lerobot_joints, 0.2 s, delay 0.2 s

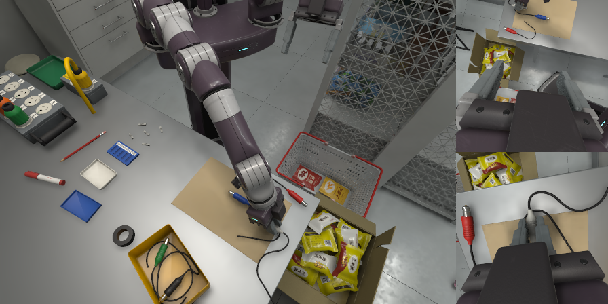R joints -8 84 1 34 14 43 -38, 699 -61 27, 31 21 -93, 60 -80 2, 17. L joints 6 -6 8 129 51 36 -98, 405 125 318, 42 -41 -81, -78 -62 -9, 94. Torso joints 763. Camera 861 -242 693, -53 19 -83, 34 94 -1
{"right_j1.pos": -8.1, "right_j2.pos": 83.8, "right_j3.pos": 0.6, "right_j4.pos": 33.6, "right_j5.pos": 13.9, "right_j6.pos": 43.0, "right_j7.pos": -37.5, "right_grip.pos": 18, "left_j1.pos": 6.3, "left_j2.pos": -6.4, "left_j3.pos": 8.2, "left_j4.pos": 128.7, "left_j5.pos": 50.6, "left_j6.pos": 36.0, "left_j7.pos": -98.0, "left_grip.pos": 100, "t1.pos": 763.0}

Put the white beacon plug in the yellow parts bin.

{"right_j1.pos": -7.3, "right_j2.pos": 72.0, "right_j3.pos": 2.6, "right_j4.pos": 41.7, "right_j5.pos": 12.2, "right_j6.pos": 44.9, "right_j7.pos": -34.6, "right_grip.pos": 0, "left_j1.pos": 6.4, "left_j2.pos": -6.5, "left_j3.pos": 8.2, "left_j4.pos": 128.8, "left_j5.pos": 50.6, "left_j6.pos": 36.0, "left_j7.pos": -98.0, "left_grip.pos": 100, "t1.pos": 763.1}
